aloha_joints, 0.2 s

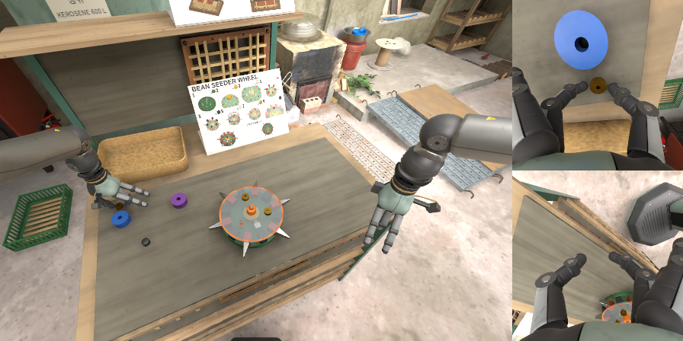R joints 107 59 -126 108 -67 2 -18, 478 -357 141, -1 0 -100, -90 43 1, 34, tips 0 -27 145, 23 102 129, 0 25 147, -23 101 131. L joints 84 44 -122 52 -58 17 22, 593 500 33, 0 1 -100, -15 99 1, 30, tips 0 25 145, 23 -102 130, 0 -23 147, -23 -102 129. Torso joints 835. Base. Head 0 48. Camera 135 0 730, 67 0 -75, 0 -100 0
[1.464, 0.773, -2.121, 0.906, -1.010, 0.291, 0.390, 0.24, 0.000, 0.025, 0.145, 0.023, -0.102, 0.130, 0.000, -0.023, 0.147, -0.023, -0.102, 0.129, 1.869, 1.023, -2.202, 1.876, -1.169, 0.042, -0.318, 0.27, 0.000, -0.027, 0.145, 0.023, 0.102, 0.129, 0.000, 0.025, 0.147, -0.023, 0.101, 0.131, 0.835, 0.000, 0.000, 0.000, 0.001, 0.837]

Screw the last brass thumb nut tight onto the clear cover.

[1.457, 0.770, -2.119, 0.901, -1.004, 0.290, 0.391, 0.18, 0.000, 0.021, 0.144, 0.023, -0.102, 0.129, 0.000, -0.019, 0.146, -0.023, -0.103, 0.129, 1.869, 1.023, -2.202, 1.877, -1.169, 0.042, -0.318, 0.27, 0.000, -0.027, 0.145, 0.023, 0.103, 0.129, 0.000, 0.025, 0.146, -0.023, 0.103, 0.129, 0.835, 0.000, 0.000, 0.000, 0.001, 0.838]
